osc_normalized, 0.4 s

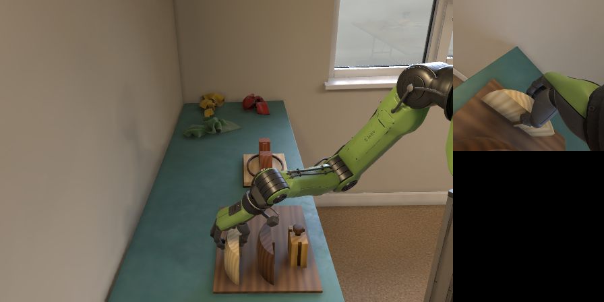R 473 -418 863, -12 -17 -98, 82 -57 0, 33, tips 15 24 124, 24 71 125, 6 71 125, -10 40 60. Base. Camera 910 276 1547, -47 -76 -44, -84 55 -4

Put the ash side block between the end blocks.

[0.003, 0.001, 0.044, 0.000, 0.000, 0.000, 0.63, 0.000, 0.000, 0.000, 0.000, 0.000, 0.000, 0.000, 0.000, 0.000, 0.000, 0.007, -0.017, 0.000, 0.000, 0.000]
